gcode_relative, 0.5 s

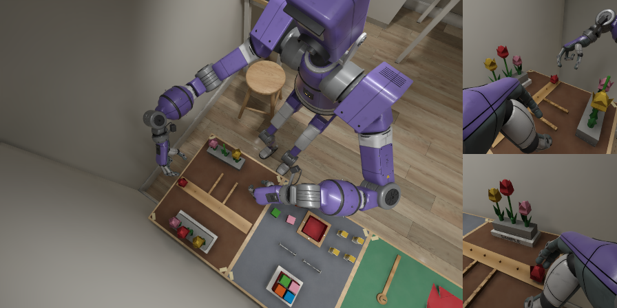R 621 -164 113, -25 48 -84, 93 35 -7, 58, tips 15 10 124, 24 83 125, 6 84 125, -10 40 66. L 446 124 167, -18 -47 -87, -93 36 0, 18, tips 15 -24 125, 15 -70 126, 7 -44 75, -10 -41 66. Base. Camera 601 190 998, -19 -26 -95, -74 67 -4

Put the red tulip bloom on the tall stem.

T1 G91 G1 X43.4 Y9.5 Z-30.9 A0.6 B-3.4 C-5.4 S58.3
T2 G91 G1 X0.0 Y0.0 Z0.0 A0.0 B0.0 C0.0 S18.0
